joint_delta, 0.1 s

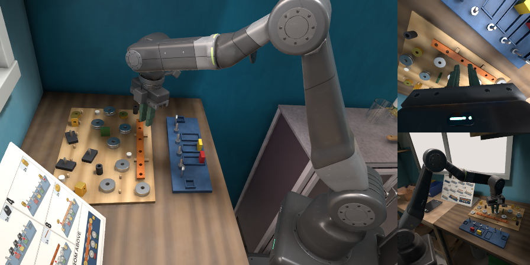R joints 1 45 66 5 67 -74, 650 -55 954, 2 8 -100, -95 32 1, 18. Torso joints 443. Base. Camera 335 555 1509, 18 -75 -64, -92 -36 17

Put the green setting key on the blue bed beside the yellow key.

R475560403473532687500
